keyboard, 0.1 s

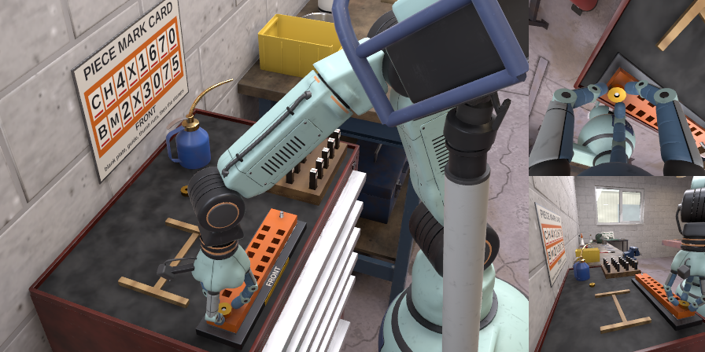R -89 866 695, -2 100 1, 29 0 96, 30, tips 0 -24 146, 21 10 146, -16 15 146. Base. Camera 933, -1 64 77, 100 2 0

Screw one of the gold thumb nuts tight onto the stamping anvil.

> a1 r6 w6 z14 thumb 0 1 1 index -1 -1 1 middle 2 -3 1
